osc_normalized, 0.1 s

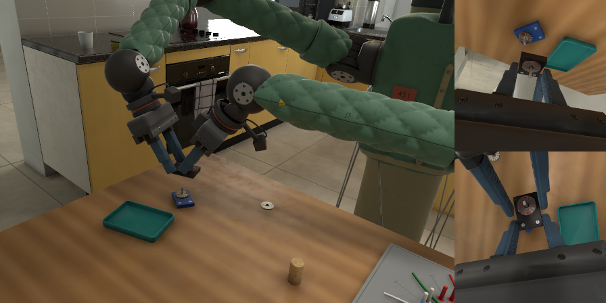R 802 -386 100, -12 49 -87, 97 26 1, 40. L 793 -353 108, 16 -53 -83, 97 26 1, 40. Camera 1317 59 455, -77 -47 -43, -55 83 6

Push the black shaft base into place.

[0.000, 0.000, 0.000, 0.000, 0.000, 0.000, 0.45, -0.013, 0.052, 0.057, 0.000, 0.000, 0.000, 0.28]
